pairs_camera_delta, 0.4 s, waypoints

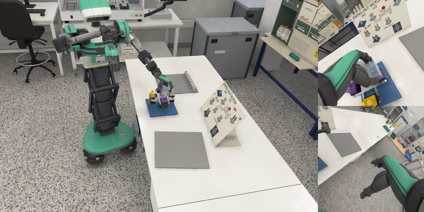R -278 -258 1601, -5 79 61, 46 56 -69, 96, tips 15 -12 123, 21 106 124, 4 106 125, -13 107 122, -28 104 102. L 45 -105 1833, -4 88 48, -98 6 -19, 48, tips 16 -14 125, 24 -77 126, 6 -76 125, -10 -43 56, -22 -42 51. Base. Camera 1245, 5 -79 -61

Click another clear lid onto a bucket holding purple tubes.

R: position x=+0 y=+0 z=+0 | L: position x=-1 y=+17 z=+14 rotation rx=+0.0 ry=+0.0 rz=+0.0 grip=-15 thumb thumb_x=+1 thumb_y=-31 thumb_z=-7 index index_x=-1 index_y=+15 index_z=-2 middle middle_x=+0 middle_y=+15 middle_z=-5 ring ring_x=+0 ring_y=+0 ring_z=+0 little little_x=+1 little_y=+1 little_z=+1 | base forward=+0 left=+0 turn_left=+0.0
